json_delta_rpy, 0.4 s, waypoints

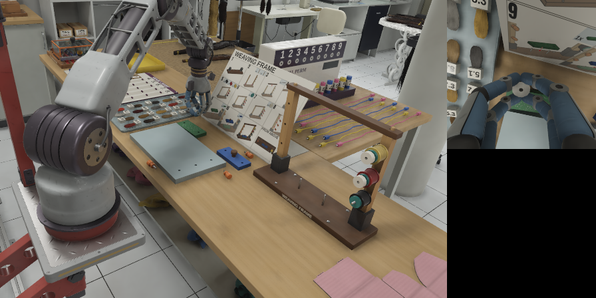R 831 387 54, 2 1 -100, 30 -96 0, 0, tips 19 -8 145, 18 6 145, -18 7 144, -18 -7 145. Base. Camera 119 -678 648, 54 67 -51, 81 -59 8

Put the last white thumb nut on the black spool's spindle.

{"arm": {"position": {"x": -8.8, "y": -73.7, "z": 11.1}, "rotation": {"roll": -3.2, "pitch": -5.9, "yaw": 29.3}, "thumb": {"thumb_x": -0.1, "thumb_y": 3.1, "thumb_z": -1.4}, "index": {"index_x": 0.0, "index_y": -5.6, "index_z": -2.3}, "middle": {"middle_x": 0.0, "middle_y": -4.7, "middle_z": -2.1}, "ring": {"ring_x": 0.0, "ring_y": 5.0, "ring_z": -2.5}}, "base": {"forward": 0.3, "left": 0.6, "turn_left": 0.0}}
